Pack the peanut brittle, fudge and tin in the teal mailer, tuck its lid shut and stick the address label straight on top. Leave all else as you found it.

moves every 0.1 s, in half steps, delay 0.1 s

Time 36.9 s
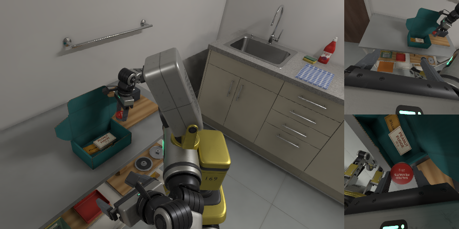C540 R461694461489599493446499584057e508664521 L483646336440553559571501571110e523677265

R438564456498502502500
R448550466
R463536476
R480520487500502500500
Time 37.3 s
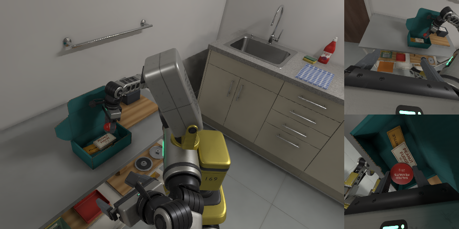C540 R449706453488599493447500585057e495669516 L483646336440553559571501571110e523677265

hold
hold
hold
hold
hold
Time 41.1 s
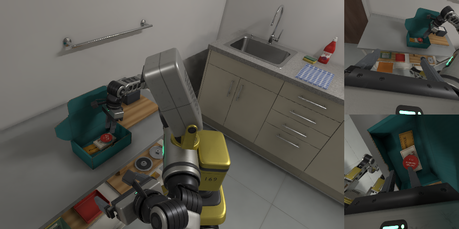C540 R452703450486598484436504577034e496670516 L481646338442553561573501568110e520677265

L500500502 B500500450
B500500442
B500500435
B500500429
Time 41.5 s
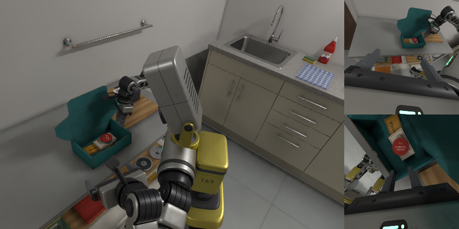C540 R462703463484598487450504586034e514670522 L473646348452553570583501556110e502677269

B500500425
B500500424
R502500500 B500500424
B500500425
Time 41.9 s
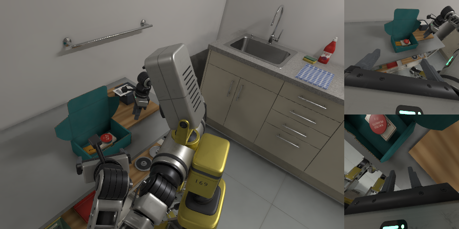C540 R480703480481598491471504596034e544670524 L464646365470553579594501535110e475677281

B500500429
B500500435
B500500442
B500500450
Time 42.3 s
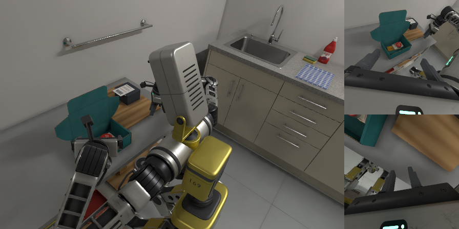C540 R500703491480598495491504600034e572670521 L460646382487554583599501515110e452677298

R498500500 B500500460
B500500470
B500500482
B498500493
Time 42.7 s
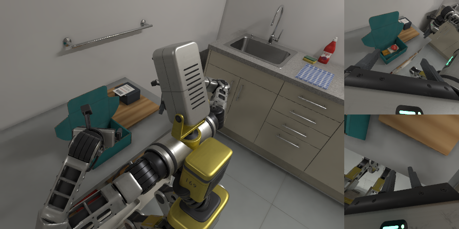C540 R511703495479598497503504600034e588670516 L459646391496554584600501504110e441677311

R498500500 L498500498 B489500499
B474500501
B461500500
B457500500
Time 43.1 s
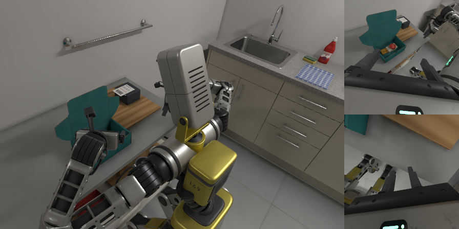C540 R517703490480598497503504600034e593670512 L464646387497554584600501503110e444677309

B465500499
B480500500
hold
hold
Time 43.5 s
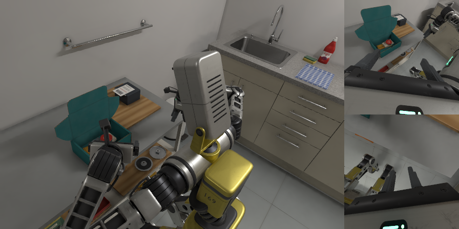C540 R527703481479598497503503600034e605670502 L475646378497553585600501503110e455677299

hold
hold
hold
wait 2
Le493502509
